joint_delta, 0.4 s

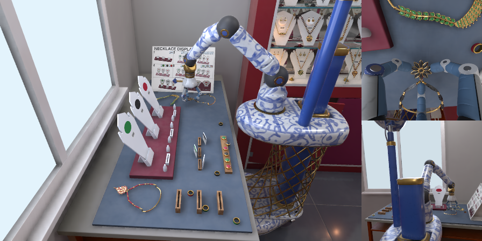R joints -1 43 -35 103 34 45 76, 484 -195 910, 0 0 -100, -60 -80 0, 46, tips 0 -31 133, 25 14 133, -30 16 136. Torso joints 585. Base. Camera 456 1103 1602, 5 -83 -55, -100 -6 -1

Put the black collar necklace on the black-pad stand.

R497495495498494509504485t500508497i488494493m512494495 B500500500
